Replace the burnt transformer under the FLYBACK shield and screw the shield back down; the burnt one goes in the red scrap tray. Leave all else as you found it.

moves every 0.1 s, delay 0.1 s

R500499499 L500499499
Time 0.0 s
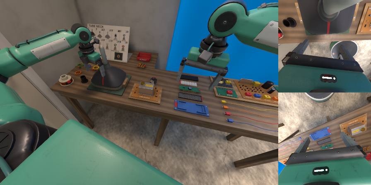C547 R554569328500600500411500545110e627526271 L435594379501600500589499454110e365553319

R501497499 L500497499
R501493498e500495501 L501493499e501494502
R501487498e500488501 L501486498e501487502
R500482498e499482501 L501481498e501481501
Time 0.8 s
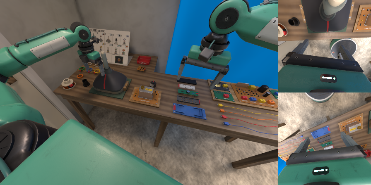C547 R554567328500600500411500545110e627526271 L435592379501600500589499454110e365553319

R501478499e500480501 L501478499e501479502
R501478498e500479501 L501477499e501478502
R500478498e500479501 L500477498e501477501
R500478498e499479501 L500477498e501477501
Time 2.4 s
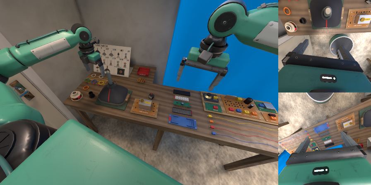C547 R554570328500600500411500545110e627527271 L435595379501600500589499454110e365553319

hold
hold
hold
R501498498
B503504497
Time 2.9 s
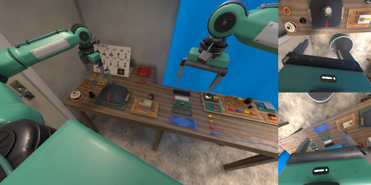C547 R554570328500600500411500545110e627526271 L435594379501600500589499454110e365553319

B508513492
B514523485
B519533479
B525541474
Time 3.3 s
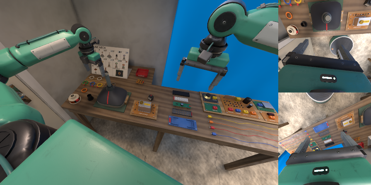C547 R554569328500600500411500545110e627526272 L435594380500600500589500454110e365553317

B529548470
B533552466
B535555464
B536557463
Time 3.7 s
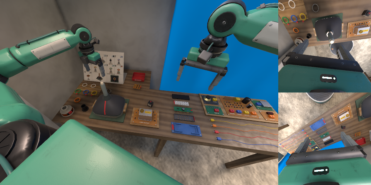C547 R554569328500600500411500545110e629526271 L435594380501600500589499454110e366553314

B535557463
L501498498 B535555464
B532551467
B528545471
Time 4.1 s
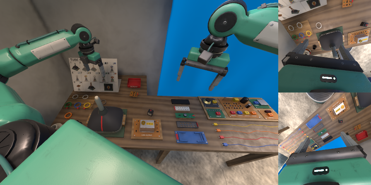C547 R554569328500600500411500545110e629526270 L436595379501600500589499454110e366553314

B524538475
B519530480
B512521486
B506511493
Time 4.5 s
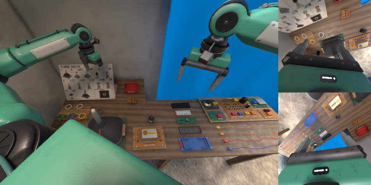C547 R555569327500600499411500545110e629526269 L436595379501600499589499454110e366553316

hold
hold
hold
hold
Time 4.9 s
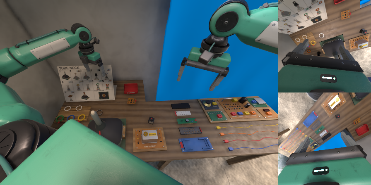C547 R554569327500600500411500545110e628526271 L436594379501600500589499454110e365553319

hold
hold
hold
hold
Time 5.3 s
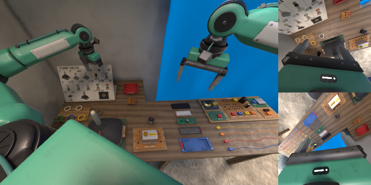C547 R554570328500600499411500545110e628526271 L435595379501600500589499454110e365553318

hold
hold
R494508497500503500495
R488519494500506500486
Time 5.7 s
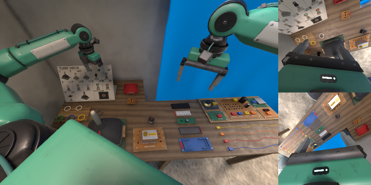C547 R554570328500600500411500546108e627526271 L435594379501600500589499454110e365553319

R480531491500509500500
R474539489500512500489
R470545488500514500500
R469548488501515500489e486517518
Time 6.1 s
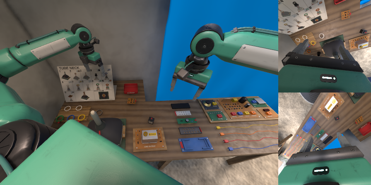C547 R545584324500600499419501559085e625530275 L435594379501600500589499454110e365553319

R468550487501515500500e482518520
R467550487500516500490e481522521
R467550487500516501500e479525521
R468550487501515501489e477525520
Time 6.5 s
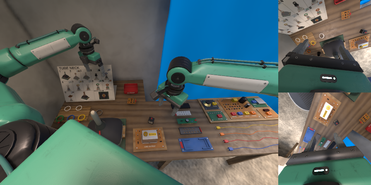C547 R531606319500600499435501576064e618538284 L435594379501600500589499454110e365553319

R468549487501515500500
R468549487500515500492
R471548488500514500500
R476547490501512500497
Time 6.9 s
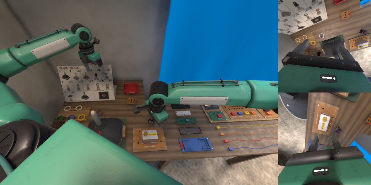C547 R517627314501600499453501588045e607550292 L436594379501600500589499454110e366553319

R483545493501509501500e480527509
R489542494501506501500
R495533497
R498523498
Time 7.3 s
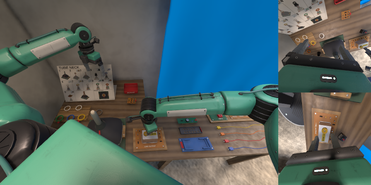C547 R510645311500600500463500593042e598561296 L436594379501600500589499454110e366553319

R500512499500500500500
R501505499
R501501499
hold
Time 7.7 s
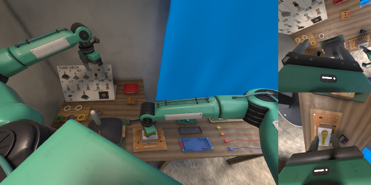C547 R510650312500600500464500593042e597565296 L436594379501600500589499454110e366553319

R500500498
hold
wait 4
R501498498
hold
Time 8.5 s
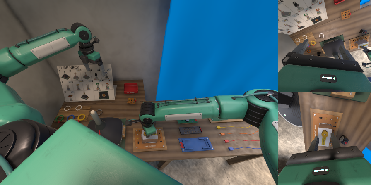C547 R510651311500600500464500593042e597566296 L436594379501600500589499454110e366553319

hold
hold
R500506499
R500513499
R500516499
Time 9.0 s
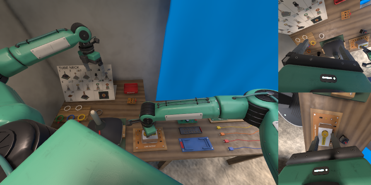C547 R510651311500600500464500593042e597566296 L436594379501600500589499454110e366553319

R500514500
R501509499
R501504498
hold
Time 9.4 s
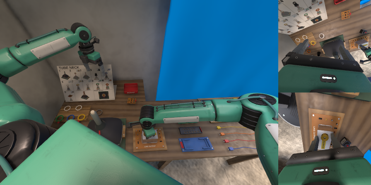C547 R510657311500600500464500593042e596570296 L436594379501600500589499454110e366553319

R500499499
R500499499500500500460
R500499499500500500460
R500499499500500500460
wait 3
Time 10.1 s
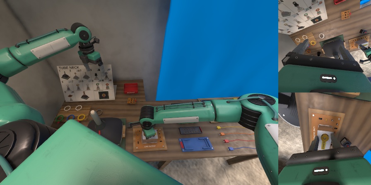C547 R510658311500600500464500593042e596570296 L436594379501600500589499454110e366553319

R501499499501500500464
hold
R501499498500500500500
hold
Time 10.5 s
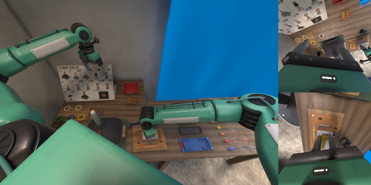C547 R510658311500600500463500593024e596570296 L436594379501600500589499454110e366553319

hold
R501499498500486500500e496494502
R501499498500469500500
R501499498500454500500
R501499498500445500500e494487504
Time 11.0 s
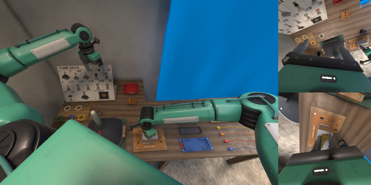C547 R510658312500600500445500583024e596569296 L436594379501600500589499454110e366553319

R501499498500440499500
R501499498500438499500
R501499498500438499500e492487504
R501499498500438499500
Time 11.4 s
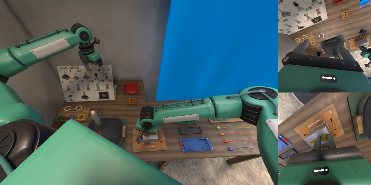C547 R510658312500600500401500514024e594564298 L436594379501600500589499454110e366553319

R501499498500438499500e494488503
R501499498500439499500
R501499498500439499500e493489503
R501499498500439499500
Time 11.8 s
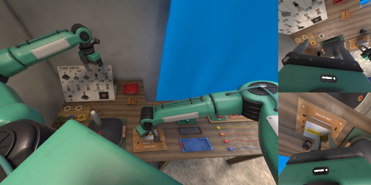C547 R510659312499600500427500431024e592559299 L436595379501600500589499454110e366553319

R501499498500438499500e492489503
R501499498501438499500
R501499498501439499500
R501499498501439499500e493493502
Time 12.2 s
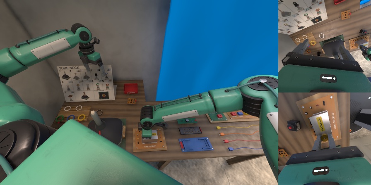C547 R510658311499600500509500400024e590555300 L436594379501600500589499454110e366553319

R501499498500438499500
R501499498500439499500e493491502
R501499498500439499500
R501499498500439499500
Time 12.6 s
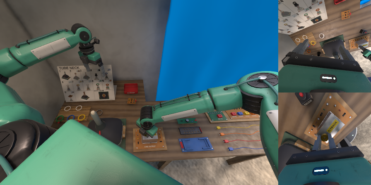C547 R510658311500600500583500444024e587552300 L436594379501600500589499454110e366553319

R501499498500438500500e495495501
R501499498500439500500
R500499498500439499500e502505500
R501499498500442499500e505511499
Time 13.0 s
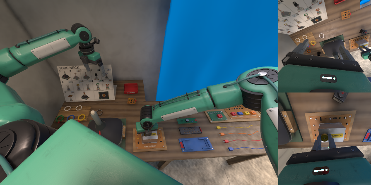C547 R510658311500600500595500530024e586549301 L436594379501600500589499454110e366553319

R501499498500457500500
R501499498500475500511
R500499498500489500500
hold
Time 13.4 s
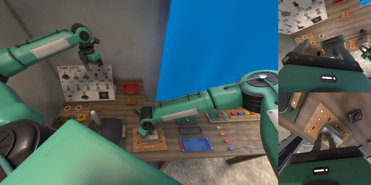C547 R510658311500600500559500581030e587552300 L436594379501600500589499454110e366553319

hold
R501499499500505500500
R501499499500525500500
R501499499500547500500
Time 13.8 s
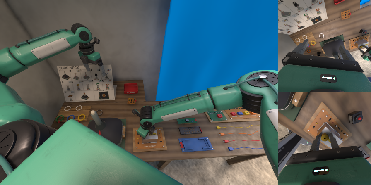C547 R510658311500600500558500581035e587552300 L436594379501600500589499454110e366553319

R500499499501558500500e504508499
R500499499501560500500e503506500
R500500499500560500500
R500500499500560501500e503507499
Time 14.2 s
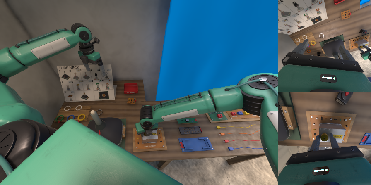C547 R510658311500600500598500518035e589554300 L436594379501600500589499454110e366553319

R500500498500561500500
R501498499501561500500
R501499499501561500500
R501499499500560500500e505509498
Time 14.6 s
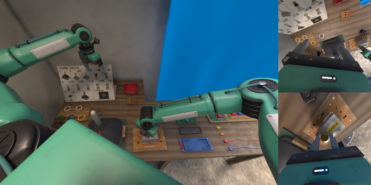C547 R510658311500600500576500435035e591558299 L436594379501600500589499454110e366553319

R500499499500560500500
R500499499500560500500
R500500498500561500500e505514497
R501500499501560501500
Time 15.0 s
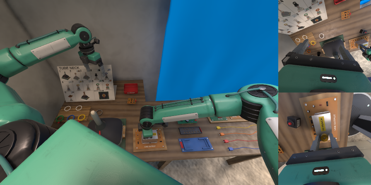C547 R510658311500600500498500400035e593563298 L436594379501600500589499454110e366553319

R500499499501560500500e504513497
R500499498500560500500
R500499498500560500500e505515496
R501500499501560500500e504514496
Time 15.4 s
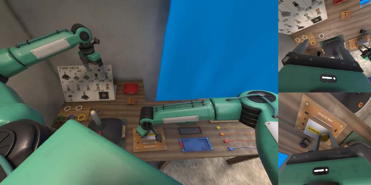C547 R510658311500600500422500438035e595569297 L436594379501600500589499454110e366553319

R501500499501561501500
R501499499500561501500e504516495
R500499498500560500500
R500499499500560500500
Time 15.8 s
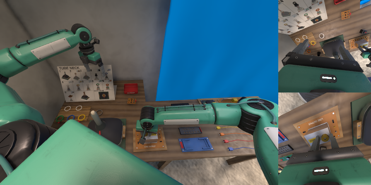C547 R510658311500600500402500522035e598575295 L436594379501600500589499454110e366553319

R500500499501560500500e503518494
R501500499501556500465
R500499498500536500500
hold
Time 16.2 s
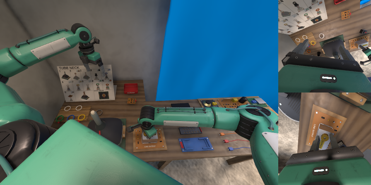C547 R510658312500600500453500588035e599582292 L436594379501600500589499454110e366553319

R501499498500502500500
hold
hold
R501499498500485500500
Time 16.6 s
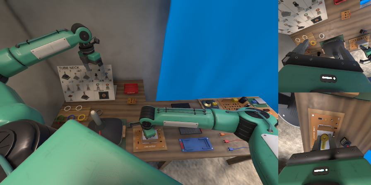C547 R510658312500600500464500593026e599584291 L436594379501600500589499454110e366553319

R501499498500469500500e498487505
R501499498500454500500
R501499498500443500500
R501499498500438500500e495480507
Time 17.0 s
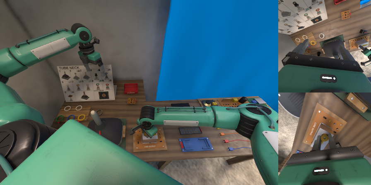C547 R510658312500600500424500565026e599580293 L436594379501600500589499454110e366553319

R501499498500438500500
R501499498500437500500
R501499498500437499500e494482506
R501499498500438499500
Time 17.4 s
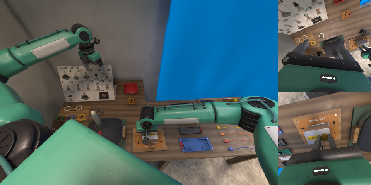C547 R510658312500600500402500482026e597573295 L436594379501600500589499454110e366553319

R501499498500438499500
R501499498500438499500e493484505
R501499498500437499500
R501499498500438499500
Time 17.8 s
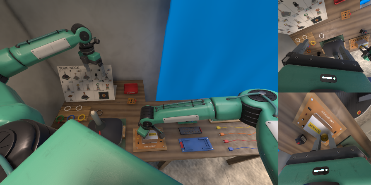C547 R510658312499600500453500412026e595566297 L436594379501600500589499454110e366553319

R501499498500438499500e493486504
R501499498500438499500
R501499498500439499500e494488503
R501499498500439500500
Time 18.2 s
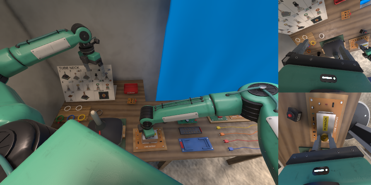C547 R510658311500600500541500409026e592561299 L436594379501600500589499454110e366553319

R501499498500439500500e493487503
R501499498500438500500
R501499498500438500500
R501499498500439499500e494492502
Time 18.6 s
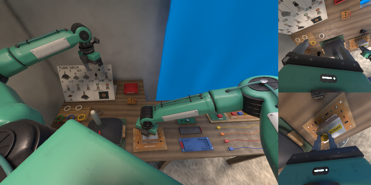C547 R510657311500600500597500475026e590556299 L436594379501600500589499454110e366553319

R501499498500439499500
R501499498500439500500e493491502
R500499498500442500500
R500499498500457500500
